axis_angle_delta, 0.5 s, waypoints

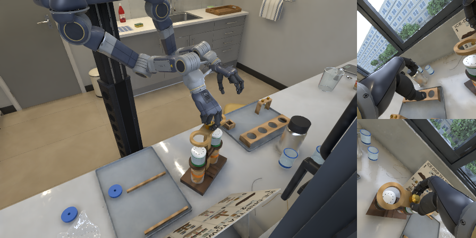R 590 -46 305, 0 1 -100, 98 -17 -1, 22, tips 14 27 124, 24 63 126, 6 65 125, -10 41 57, -22 41 51. L 542 201 312, 42 -1 -91, -91 2 -43, 72, tips 15 -3 125, 24 -90 125, 6 -90 125, -10 -40 66, -22 -39 59. Base. Camera 872 -546 800, -51 58 -64, 76 65 -1

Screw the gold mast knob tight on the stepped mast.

right position: 0.1 0.1 0.0; rotation: -0.01 0.01 -1.00 59.2; gripper: 0.8; thumb: 0.3 1.6 -0.4; index: -0.1 -0.8 -0.2; middle: 0.0 -0.8 -0.3; ring: 0.0 0.2 -0.1; little: 0.0 0.1 -0.1
left position: 0.0 0.0 0.0; rotation: 0.98 -0.18 -0.07 0.1; gripper: 7.3; thumb: 0.0 0.1 0.0; index: 0.0 0.0 0.0; middle: 0.0 0.0 0.0; ring: 0.0 0.0 0.0; little: 0.0 0.0 0.0
